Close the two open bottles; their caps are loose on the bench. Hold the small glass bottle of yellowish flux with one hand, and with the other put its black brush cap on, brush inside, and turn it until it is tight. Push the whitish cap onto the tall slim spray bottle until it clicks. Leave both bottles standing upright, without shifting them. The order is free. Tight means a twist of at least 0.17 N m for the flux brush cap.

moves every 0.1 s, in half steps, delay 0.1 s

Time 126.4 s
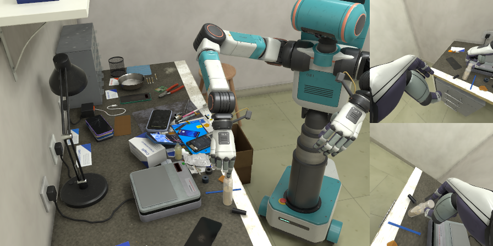C533 R525691470500600500499500400002t515533621i515565623m507534582r491530574l483531565e517621573 L591659463455587521544502590050t515485622i521420623m504420623r488419620l472418606e700652476

Rt501509497m500499496r500499496l501499496
Rm500499496r500499496l500500497
Rt501511496i501490498m500499496r500499496l500500497
Rm500499496r500499496
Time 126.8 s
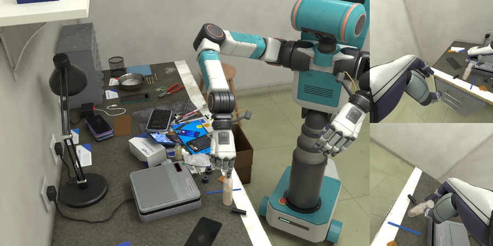C533 R525691470500600500499500400001t515532622i516563622m507532577r492529570l484530560e517621573 L591659463455587521545502590050t515485622i521420623m504420623r488419620l472418606e700652476

R504498503m500499496r500500496l500500498 L501498502
R504500500
R503500501m500500497r500500497l500501499
R501498502
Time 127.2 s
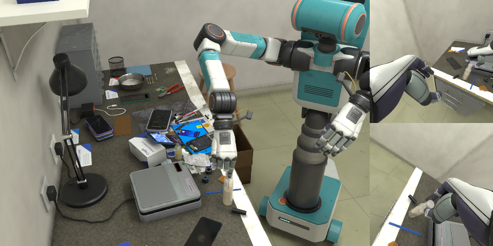C533 R526691470500600500499500400001t515532622i516563622m507531573r492529566l483530557e517621573 L591659463455587521544502590050t515485622i521420623m504420623r488419620l472418606e700652476

Rm500501498r500500497
hold
R500498500 L501498502
R503496501 L502498503
